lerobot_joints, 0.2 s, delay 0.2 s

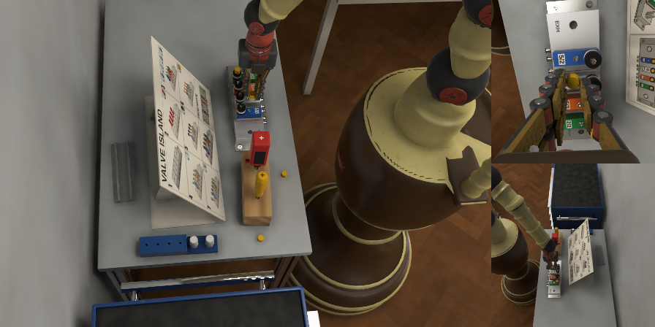R joints 25 6 40 106 1 27 -114, 434 -186 141, 0 1 -100, 100 -4 0, 16. Torso joints 313. Base. Camera 616 617 1280, -11 -45 -89, -99 10 7
{"j1.pos": 25.2, "j2.pos": 6.5, "j3.pos": 40.4, "j4.pos": 106.0, "j5.pos": 1.1, "j6.pos": 27.3, "j7.pos": -113.9, "grip.pos": 12, "t1.pos": 313.4, "forward.pos": 0.0, "left.pos": 0.0, "turn_left.pos": 0.0}

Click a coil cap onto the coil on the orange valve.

{"j1.pos": 30.0, "j2.pos": 12.4, "j3.pos": 38.3, "j4.pos": 98.5, "j5.pos": -0.4, "j6.pos": 30.5, "j7.pos": -119.4, "grip.pos": 5, "t1.pos": 313.3, "forward.pos": 0.0, "left.pos": 0.0, "turn_left.pos": 0.0}
